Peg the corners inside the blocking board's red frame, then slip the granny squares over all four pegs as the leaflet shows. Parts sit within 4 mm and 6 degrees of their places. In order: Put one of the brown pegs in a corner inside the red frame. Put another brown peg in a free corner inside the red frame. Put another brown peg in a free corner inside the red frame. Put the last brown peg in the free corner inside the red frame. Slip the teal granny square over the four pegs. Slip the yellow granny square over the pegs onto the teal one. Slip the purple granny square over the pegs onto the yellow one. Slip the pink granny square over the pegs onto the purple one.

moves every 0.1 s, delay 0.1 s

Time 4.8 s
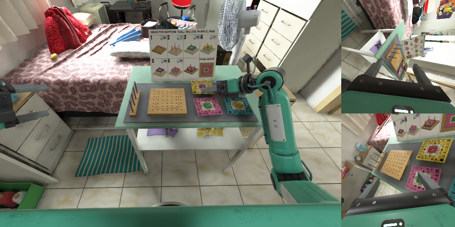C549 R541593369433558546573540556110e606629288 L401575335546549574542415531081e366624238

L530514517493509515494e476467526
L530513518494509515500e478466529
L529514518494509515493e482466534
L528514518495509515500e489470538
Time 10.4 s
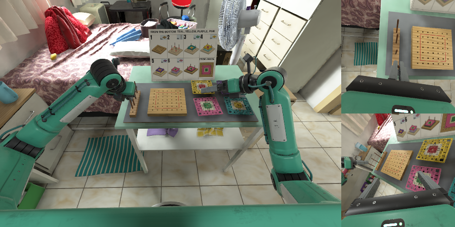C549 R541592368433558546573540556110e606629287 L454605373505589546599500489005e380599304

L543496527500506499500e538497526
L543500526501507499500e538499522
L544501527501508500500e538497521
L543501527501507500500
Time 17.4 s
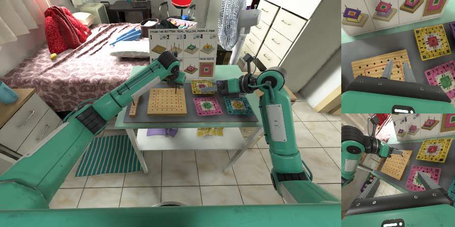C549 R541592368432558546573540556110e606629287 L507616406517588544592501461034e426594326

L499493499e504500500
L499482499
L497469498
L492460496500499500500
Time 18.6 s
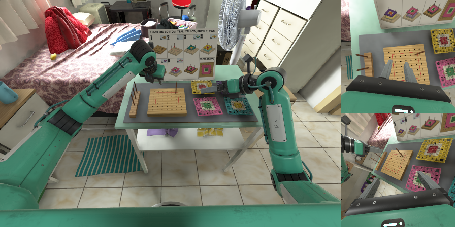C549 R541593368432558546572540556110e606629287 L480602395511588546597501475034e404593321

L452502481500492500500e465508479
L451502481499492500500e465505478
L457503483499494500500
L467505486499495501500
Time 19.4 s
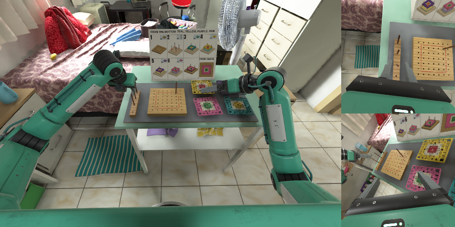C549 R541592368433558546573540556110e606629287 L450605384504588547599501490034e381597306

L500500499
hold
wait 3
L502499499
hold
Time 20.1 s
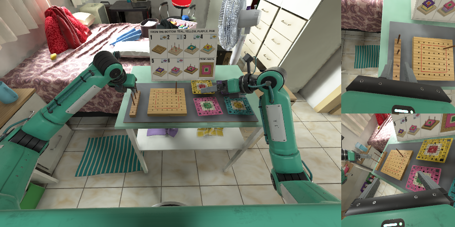C549 R541592368433558546573540556110e606629287 L450605384504588547599500490034e381597306

hold
hold
L501511499
L502522500
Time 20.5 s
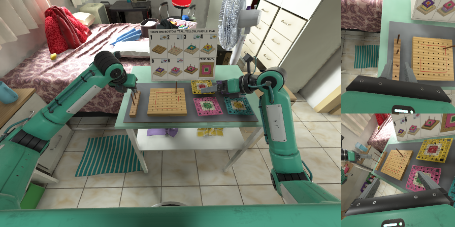C549 R541592368433558546573540556110e606629287 L451606384504588547599500490034e382597306

L502526500
L501521499
L500514498
L500506499
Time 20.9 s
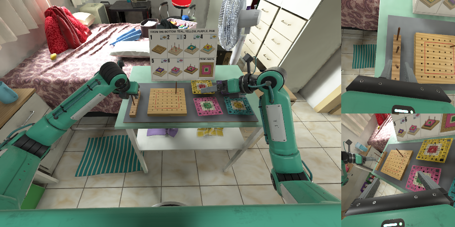C549 R541592368433558546573540556110e606629287 L452616384504589546599501490034e382601304

L500502499
hold
hold
L500499499500500500466
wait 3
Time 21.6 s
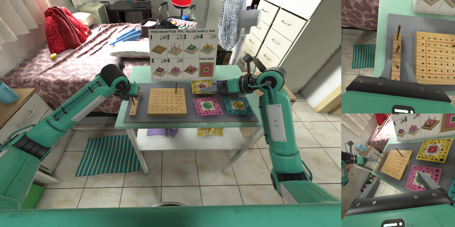C549 R541592368433558546573540556110e606629287 L452617384504588546599501490034e381602303

hold
hold
hold
hold
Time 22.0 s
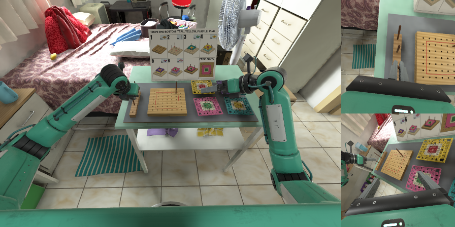C549 R541592368433558546573540556110e606629287 L451617384504588546599501490005e381602303

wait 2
L501491499
L501483499
L501474499
L504470499e507491511
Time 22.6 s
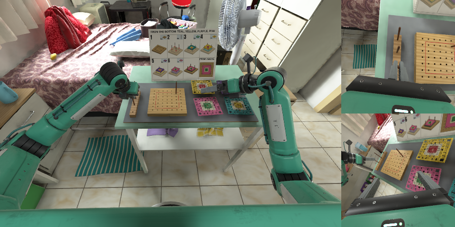C549 R541592368433558546573540556110e606629287 L451614384504589546599501490005e382601304

L520473499500502499500e517494516
L538481499500504500500
L549491498500507500500
L552497498500509500500
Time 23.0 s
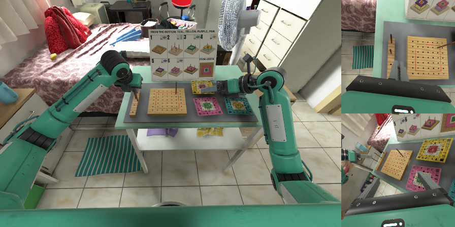C549 R541592368433558546573540556110e606629287 L459604384506589546599500487005e388598311

L553501497500511500500
L553501497500511500500
L553502497500511499500e536502514
L552501498500511499500e536502512
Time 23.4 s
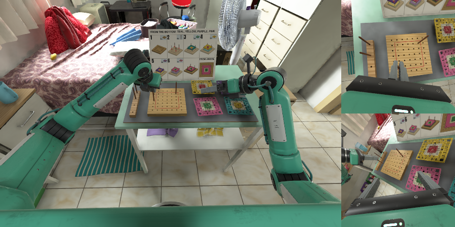C549 R541592368433558546573540556110e606629287 L481604384512589545596501473005e401597318

L551503497500511500500e536501511
L548504497501511500500
L535508497501507499500
L520510498500503499500
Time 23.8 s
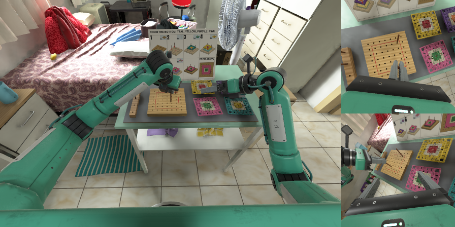C549 R541593368433558546573540556110e606629287 L503606383519589542591501458005e416597323

L507509499
L502505499
hold
hold
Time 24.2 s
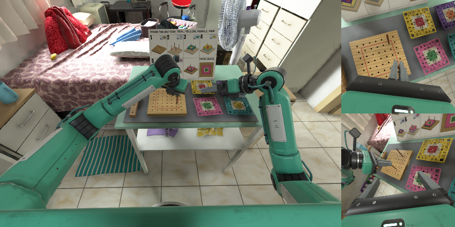C549 R541592368432558546573540556110e606629287 L508609383520589541590500456005e419598323

hold
hold
hold
L498499499
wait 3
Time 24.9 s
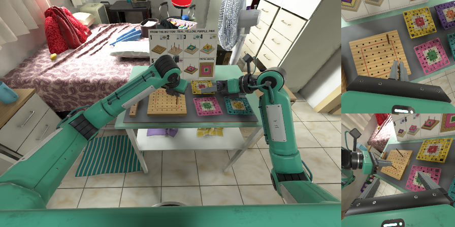C549 R541592368432558546573540556110e606629287 L508610383520589541590500456005e419598323

L498501496501500501500
L497503494
L498503495
L499502498
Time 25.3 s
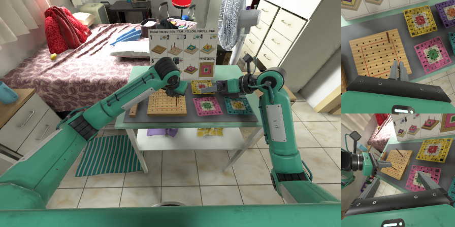C549 R541592368432558546572540556110e606629287 L508611381519589542590501456005e418599323

L499502499
L499504499
L499506499
L499508499
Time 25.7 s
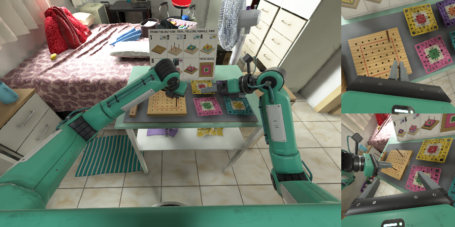C549 R541592368432558546573540556110e606629287 L508612381520589542590501455005e418600322

L499510499
L499510499
L499506499
hold
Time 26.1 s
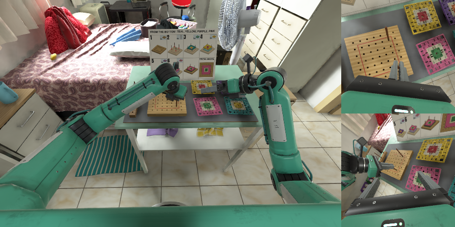C549 R541592368432558546573540556110e606629287 L508616381520588542590501456005e417602321

hold
L499501499500500500529
hold
hold
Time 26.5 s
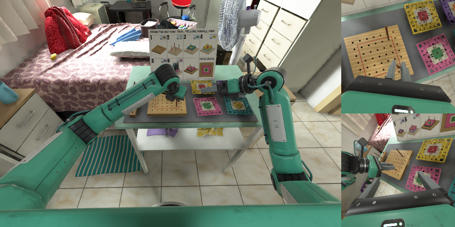C549 R541592368432558546573540556110e606629287 L508617381520588542590501456026e417602321

L499498499
L499496499
L499487499
L498475500
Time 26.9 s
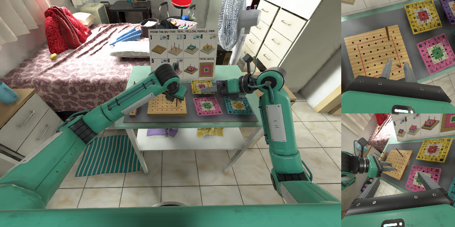C549 R541592368432558546573540556110e606629287 L507616381520589542590501456034e417602321

L492464502500499500500
L483461504500497500500e496483508
L466473508500494500500e484491501
L451491512500491500500
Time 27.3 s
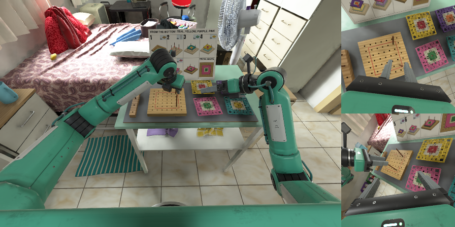C549 R541592368432558546572540556110e605629287 L503602383519588543591501458034e416595324

L443501515500489500500
L442502515500489500500
L444501515500490500500
L444501515500490500500
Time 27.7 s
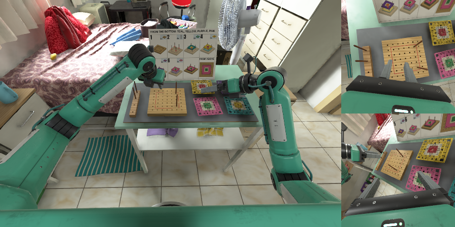C549 R541592368432558546572540556110e606629287 L480602389512589545596501472034e403595320

L443501514500489500500e473501486
L445502514500489500500
L455504511500491500500
L467505508500494500500
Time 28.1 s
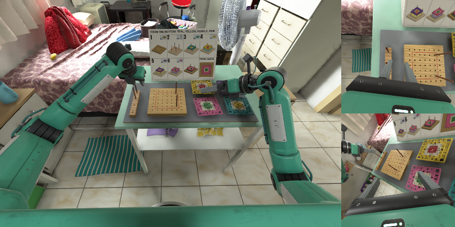C549 R541592368432558546573540556110e606629287 L457603395506589546599500487034e391595314

L482506504
L494505501501499501500
hold
hold
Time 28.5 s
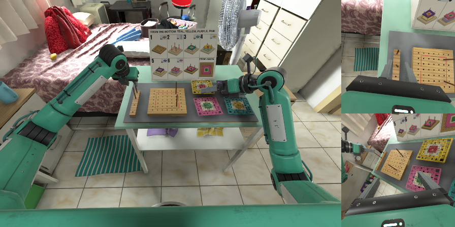C549 R541592368433558546573540556110e606629287 L451606397504588547600501491034e387595311

L500499499
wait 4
L501499499
hold
hold
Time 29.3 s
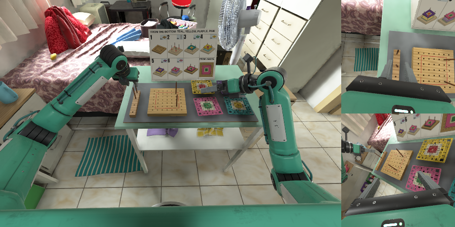C549 R541592368433558546573540556110e606629287 L451606397504588547600501491034e387595311

hold
L500510499
L500521498
L500525498
L499520499
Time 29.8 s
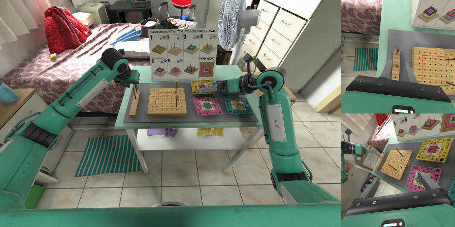C549 R541592368433558546573540556110e606629287 L451610397504588547600501491034e387597310

L500513499
L500507499
L500503499
hold
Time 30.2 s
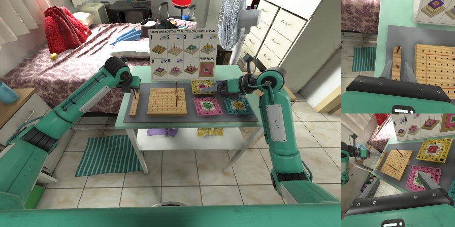C549 R541592368433558546573540556110e606629287 L451617397503588547600501491034e386600308

hold
L500498499500500500466
hold
hold
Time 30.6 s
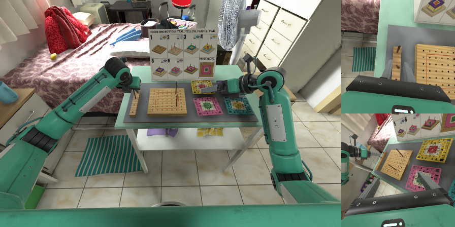C549 R541592368433558546573540556110e606629287 L451617397503588547600501491019e386600308

hold
hold
hold
L500492499
L500484499
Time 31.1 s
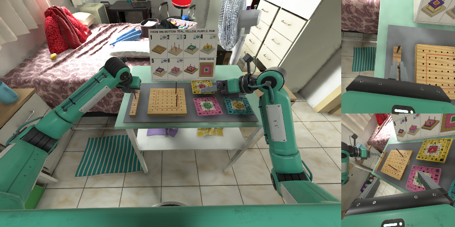C549 R541592368433558546573540556110e606629287 L451617397503588547600501491005e386600308

L500475499
L502471500
L517473505500501499500
L534482510499503500500
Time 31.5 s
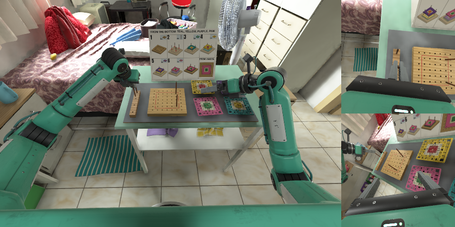C549 R541592368433558546573540556110e606629287 L452607397504588547600501491005e387596311

L545492513500506500500e537496522
L547499513501509500500
L546504512501510500500
L543505511500509500500
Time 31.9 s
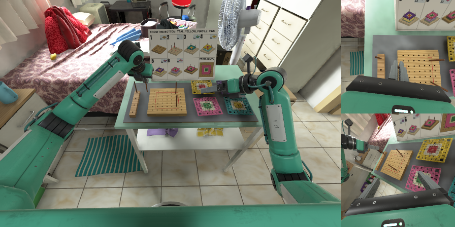C549 R541592368433558546573540556110e606629287 L470605402508589545598501481005e399593319

L531509508500506499500
L517511504
L506509501
hold
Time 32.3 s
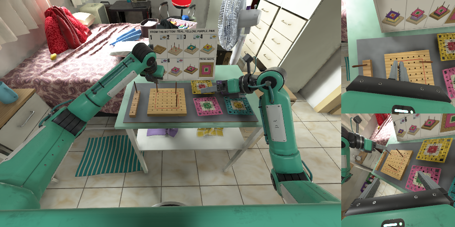C549 R541592368432558546573540556110e606629287 L481608406512589545596500474005e409593323

L500501499
hold
hold
L499499499
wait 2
L499499499
L498499499
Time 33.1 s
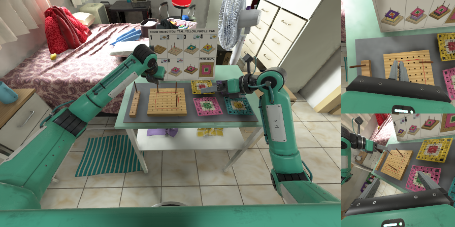C549 R541592368432558546573540556110e606629287 L482609406512589545597500474005e409594323

hold
hold
hold
L501501499
L502503499
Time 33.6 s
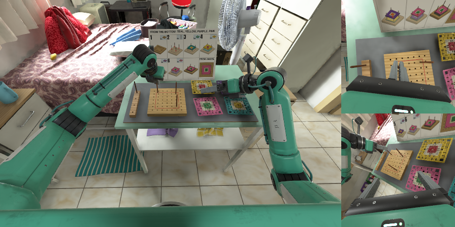C549 R541592368432558546573540556110e606629287 L481609406512589545597500474005e409594323

L502505499
L501506499
L500508498
L499509498501500500500
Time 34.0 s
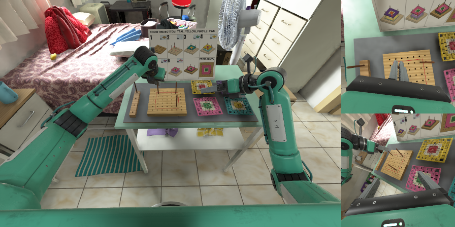C549 R541592368432558546573540556110e606629287 L482612406512589545597500474005e409595322

L499509499
L499508499
L500505499
hold
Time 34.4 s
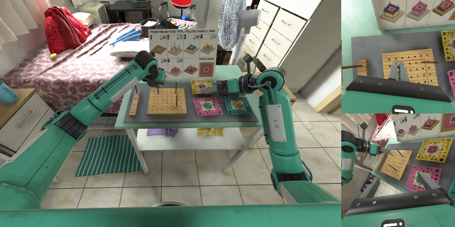C549 R541592368432558546573540556110e606629287 L482616406512588545597500474005e409597321

hold
L499501499499500500529
hold
hold
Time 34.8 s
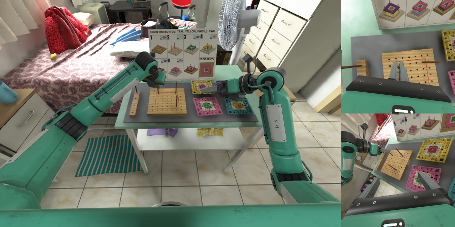C549 R541592368432558546573540556110e606629287 L482616406512588545597501474013e409597321

L500498499
L500492499
L500481499
L496469500
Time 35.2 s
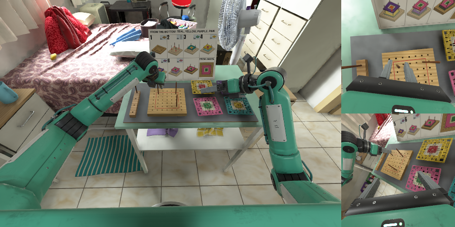C549 R541592368432558546573540556110e606629287 L482616406512589545597501474034e409596321

L489460501501499500500
L476467502500496500500
L460484503500493500500
L449499504500492500500e475503489
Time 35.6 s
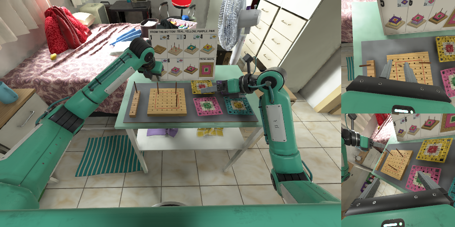C549 R541592368432558546572540556110e606629287 L477602406510588546597501476034e407590324

L444504505500491500500
L451505504500492500500
L462505503500494500500
L477506501500496500500
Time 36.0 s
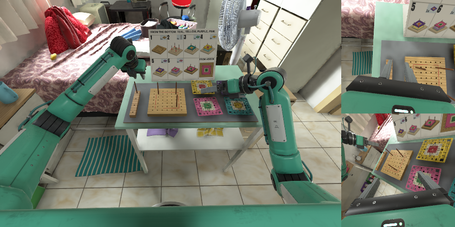C549 R541593368432558546573540556110e606629287 L457603408505588546599500488034e396591318

L489506500
L498504499
hold
hold
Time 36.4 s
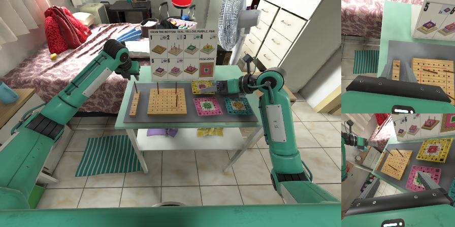C549 R541593368433558546573540556110e606629287 L450606409504589546600500492034e392592316

L500499499
hold
hold
hold
L501499499
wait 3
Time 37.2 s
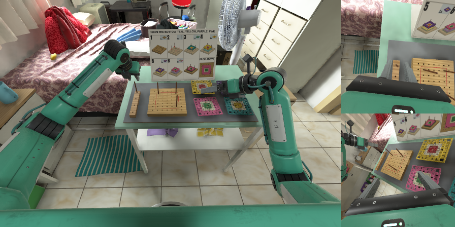C549 R541593368433558546573540556110e606629287 L451606409503589546600500492034e393592316

L500510499
L500521499
L500525499
L500521499
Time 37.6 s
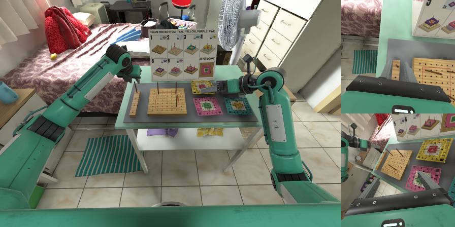C549 R541593368433558546573540556110e606629287 L451612409503589546600501492034e392594315

L500513499
L500507499
L500502499
hold
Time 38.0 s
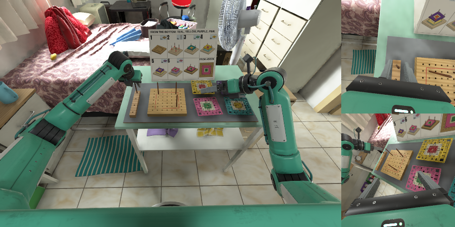C549 R541593368433558546573540556110e606629287 L451617409503589546600501492034e392597314

hold
L499499499500500500466
hold
hold
hold
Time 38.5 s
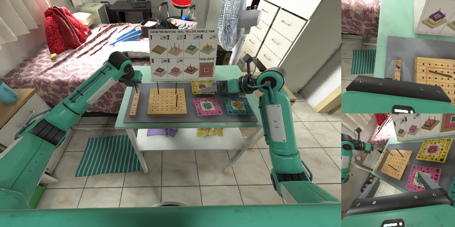C549 R541593368433558546573540556110e606629287 L451617409503589546600501492005e392597314

hold
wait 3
L500491499
L500483499
L500475499
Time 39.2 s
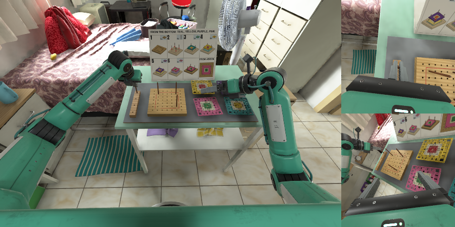C549 R541593368433558546573540556110e606629287 L451615409503588547600500492005e392597314

L502472497
L514473487500502500500
L527481475500503500500
L535491468500506500500e510507502
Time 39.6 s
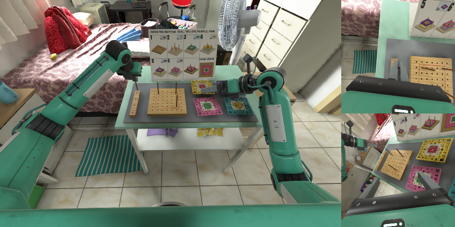C549 R541593368433558546573540556110e606629287 L454605406504589546599500490005e393592316

L537498466499508500500
L538502466499509500500
L537503466500509500500
L537504467500510500500
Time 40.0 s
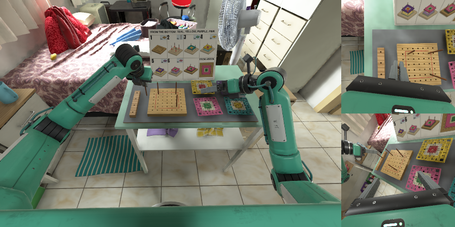C549 R541593368432558546573540556110e606629287 L470604392509589546598501479005e396595317

L534505469499509500500
L524509477499506500500
L514512486
L505509494
